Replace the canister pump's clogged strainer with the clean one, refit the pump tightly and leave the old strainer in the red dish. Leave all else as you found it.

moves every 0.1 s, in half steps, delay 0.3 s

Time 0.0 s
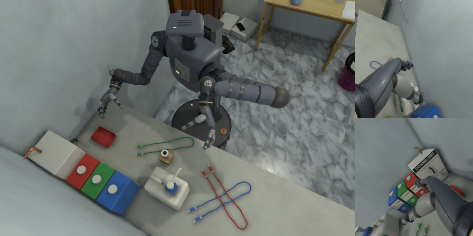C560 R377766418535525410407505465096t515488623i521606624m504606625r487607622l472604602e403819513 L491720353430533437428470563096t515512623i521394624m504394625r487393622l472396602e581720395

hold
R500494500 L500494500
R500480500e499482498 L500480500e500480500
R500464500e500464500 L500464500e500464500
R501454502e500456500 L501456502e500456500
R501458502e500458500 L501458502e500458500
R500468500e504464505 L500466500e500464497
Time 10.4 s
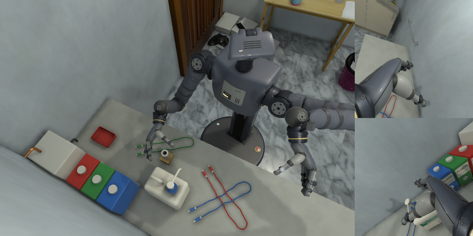C560 R450755352547525415412505453096t515488623i521606624m504606625r487607622l472604602e463808450 L571709302439533428421470553096t515512623i521394624m504394625r487393622l472396602e655708356

hold
hold
hold
L500502497502502499500
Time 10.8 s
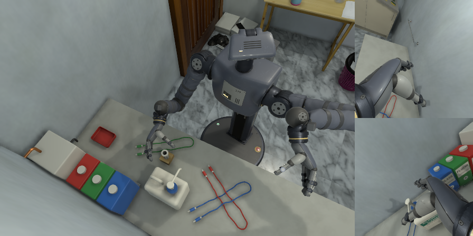C560 R451755352547525416412505453096t515488623i521606624m504606625r487607622l472604602e464808449 L572709302439533428421470553096t515512623i521394624m504394625r487393622l472396602e655709356

L501506492504504499500
L498514483510508499500
L495520476513512497500
L492526470516518497500
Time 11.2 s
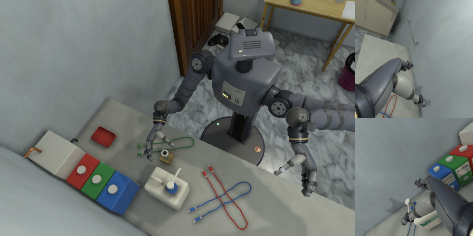C560 R451755352547525416412505453096t515488623i521606624m504606625r487607622l472604602e464808449 L572709302439534429421470554096t515512623i521394624m504394625r487393622l472396602e655709356

L488534465519524497500e499552474
L483542459519528497500e495560470
L475548456519534497500e490570464
L463554455519542497500e481574460
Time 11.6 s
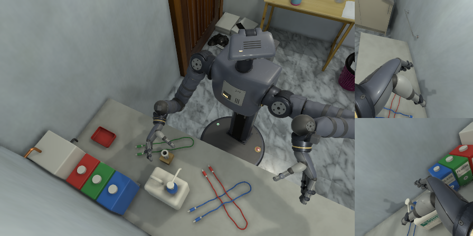C560 R450755352547525416412505453096t515488623i521606624m504606625r487607622l472604602e464808449 L570715297432542440427466559096t515512623i521394624m504394625r487393622l472396602e656716352

L453560456516546497500e473576457
L440566459513550499500e462580453
L426568464508556501500
L411568471503560503500e441578453
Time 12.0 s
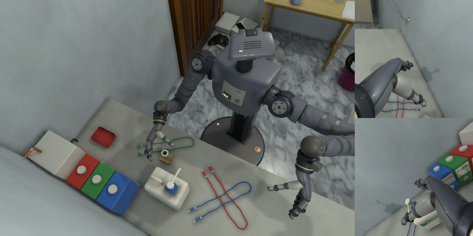C560 R451755352547526416412505453096t515488623i521606624m504606625r487607622l472604602e463808449 L563726288420551469445458572096t515512623i521394624m504394625r487393622l472396602e653731344

L398568477498560504500e431572454
L388568487493560504500e419566456
L378564497487560506500e412556460
L373560510482560507500e412546466
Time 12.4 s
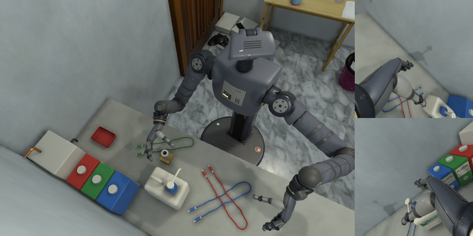C560 R451755352547526416412505453096t515488623i521606624m504606625r487607622l472604602e464808450 L546741282414551508480453586096t515512623i521394624m504394625r487393622l472396602e643748334

L371556520480556507500e407538470
L371550528478552508500e404534475
L373544534475550508500e405528482
L381538540473546508500e409518487
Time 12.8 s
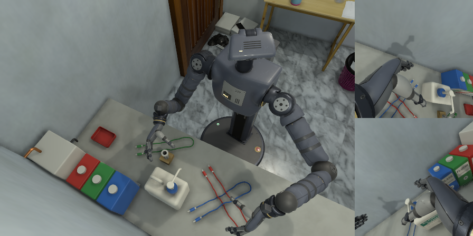C560 R451755352547526416412505453096t515488623i521606624m504606625r487607622l472604602e464808449 L515757285426550544528464589096t515512623i521394624m504394625r487393622l472396602e618763324

L392532544473540508500e418510492
L403528544475534508500e427506495
L416522541477530507500e435502498
L430518535480524507500e443500499
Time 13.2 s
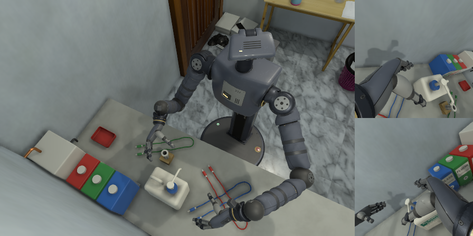C560 R450755352547525415412505453096t515488623i521606624m504606625r487607622l472604602e464808449 L492765292439555557557480579096t515512623i521394624m504394625r487393622l472396602e602767321

L446514529483518504500e459500501
L462510523487514503500e469498501
L476506515493508501500
hold
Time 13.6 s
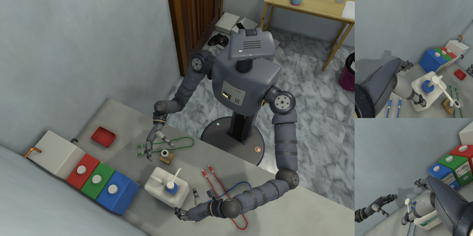C560 R450755352547525416412505453096t515488623i521606624m504606625r487607622l472604602e464808449 L475770301449562560574496567096t515512623i521394624m504394625r487393622l472396602e587767320

L498500501498500501500
hold
hold
hold
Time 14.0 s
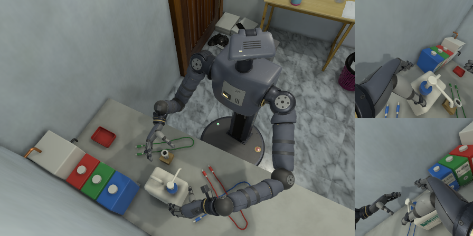C560 R450755352547525416412505453096t515488623i521606624m504606625r487607622l472604602e464808449 L470771304452565559578500563096t515512623i521394624m504394625r487393622l472396602e582767320

Lr500503501
Li501500500m501500500r500525500l501510505
Li502500500m502500500r501555484l504540505
Li502500500r502559458l507562483
Lr502538446l506552457
Lr502513462l503524456
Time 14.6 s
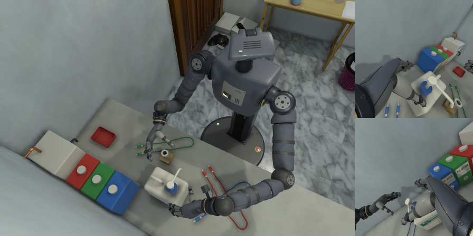C560 R450755352547525416412505453096t515488623i521606624m504606625r487607622l472604602e464808449 L470771304452564559578500563096t515512623i521394624m504394625r487400623l472398603e583767320

Ll500502475
Lr500500496l500499491
Rt500505501i500496501m500495500r500495500l500497502 L500498500t500495501i501508501m500505500l500500496
R499504498502500506500t500512501i500488501m500488500r500488500l500491505 L500492500t500488501i501515501m500512500
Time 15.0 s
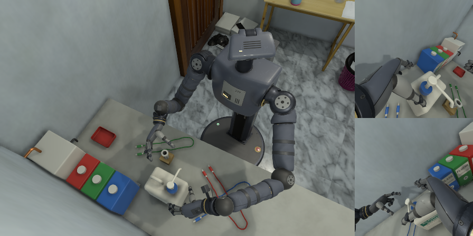C560 R450755352547525416412505453096t515488623i521606624m504606625r487607622l472604602e464808449 L470771304452564559578500563096t515512623i523394624m506394625r490460570l479462570e583767320

R497508497503500513500t500511501i500487501m500488500r500488500 L502488499t500488501i500514501m500512500
R499512496506500519500t500513500i500489500m500488500r500488500l501491504 L503486500t500488500i500504500m500512500
R498514494508500525500t500512500i500489500m500488500r500488500l501490503 L501488502t500495500i500504500m500505500
R496516493509500532500t500512500i500489500m500488500r500488500l501490502 L497494503t500496500m500505500
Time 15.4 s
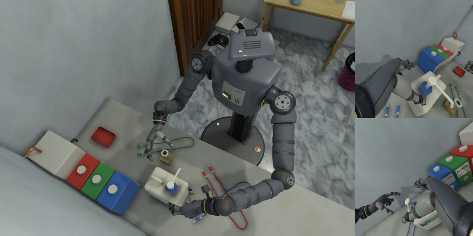C560 R450756351546528416412503453086t515496624i521597626m504598625r488598622l472599605e463807450 L470770304452564559578500563085t515504624i524406626m506402625r490460566l478461560e583767320

R498520491509500535500t500513500i500489500m500488500r500488500l500488501 L494500505t500486500i499507500m500506500r500500498l501500498
R498522491509500535500t500511500i500489500m500488500r500488500l500488500 L494502508t500498500i499500500m500501500r500500499l501500500
R496522490512500535500t500499500i500499500m500499500r500494500l500494500 L495504510i500499500m501500500
R496520490512500535500t501514498i500491499m500496499r500495500l500495500 L494518511r500500501
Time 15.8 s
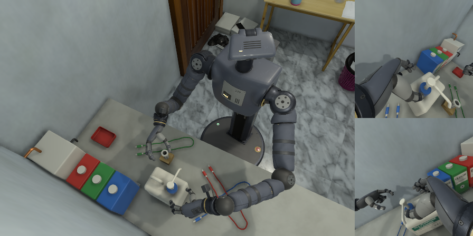C560 R449759350540540418413491452061t515509624i521584626m504585625r488585622l473587609e460806451 L471768304452564559578500563071t515496624i524411626m506410625r490460566l478461560e582766320

R498520491509498535500t500502500i500496500m500496500 L489530512t500503500
R498522491510498533500t500503500m500495500 L488536513502500499500
R498524491510500533500t501513497i500492498m500496499 L489534515
R498522491510500536500t499500500i500501500m500499500 L491530514
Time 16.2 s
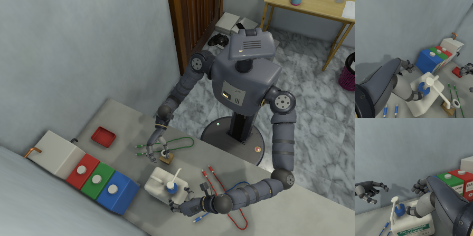C560 R448764348528556422418472451045t515517624i521576626m504577625r488575622l473577609e457805453 L469770306452564559578500563066t515493624i523412626m507412625r490460566l479461560e582767320

R498522489510500536500t500498500i500502500 L492526512
R497522487509500535500 L492522509
R495524486510500533500 L492522509
R494524484510500533500 L495518507
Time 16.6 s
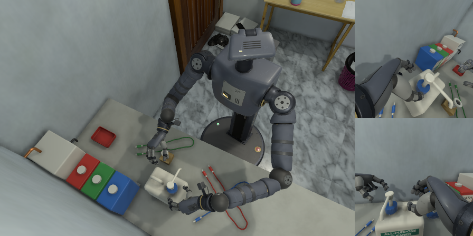C560 R447770346512567427428455447026t516529623i521568624m504572625r488573622l473575609e454803455 L467778309452564560578499563068t515495624i524412626m507412625r490460566l479461560e581770322

R494524481509500535500 L495512504
R494524481512500535500 L497510503
R496522480510500533500 L498510504
R494522481508500530500e492492497
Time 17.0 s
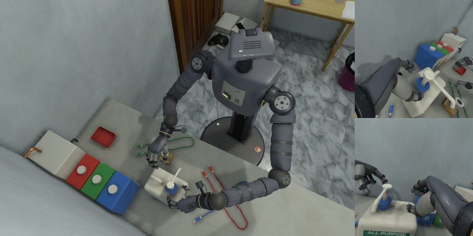C560 R445775343493573432442442443035t515522624i521572625m504572625r488573622l473575609e453802455 L465782311452564560578499563068t515495624i524412626m507412625r490460566l479461560e581773323

R497518484507498526500e492492497
R496512490506500519500
R498508494505500512500
R500504497
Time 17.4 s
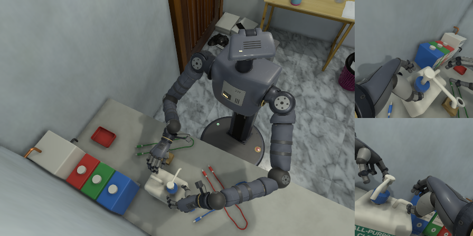C560 R443780339474574438458434438035t515522624i521572625m504572625r488573622l473575609e452801454 L465784311452564560578500563068t515495624i524412626m507412625r490460566l479461560e581773323

hold
R500500500
hold
hold
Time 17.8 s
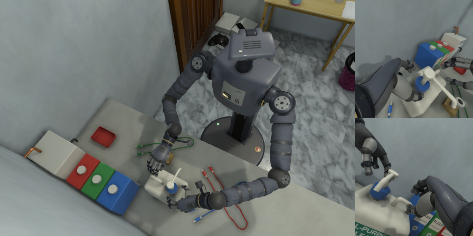C560 R442782338467573441465432436035t515522624i521572625m504572625r488573622l473575609e451800453 L465784311452564560578500563068t515495624i524412626m507412625r490460566l479461560e581773323

R495508494 L492510507501502502500
R490520485498502501500 L485522513
R485532476 L477534523500502500500
R483536472500502500500 L477540528498502501500
R486532478500502500500 L480534526498502501500
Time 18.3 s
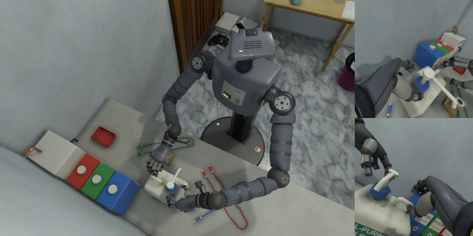C560 R442784337467573440464432436035t515522624i521572625m504572625r488573622l473575609e452800453 L464785312452564560578500562068t515495624i524412626m507412625r490460566l479461560e580774324

R491522484 L485522519
R495512491 L494512508
hold
hold
